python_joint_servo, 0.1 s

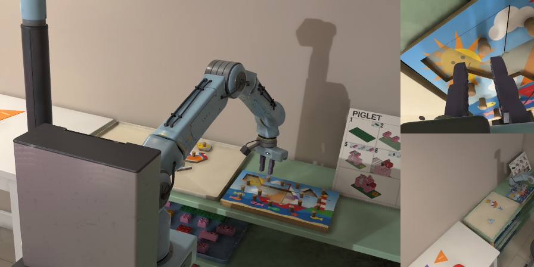R joints 10 58 -6 73 -10 59 -13, 675 -153 65, -1 -1 -100, -36 -93 1, 23. Torso joints 499. Base. Camera -910 -489 859, 87 31 -39, 37 -93 7
arm.servo_j([0.181, 1.006, -0.112, 1.267, -0.168, 1.032, -0.221])
arm.gripper.move(0.023)
torso.move(0.499)
base.move(0.000, 0.000, 0.000)

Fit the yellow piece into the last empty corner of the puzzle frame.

arm.servo_j([0.125, 1.017, -0.156, 1.234, -0.128, 1.135, -0.052])
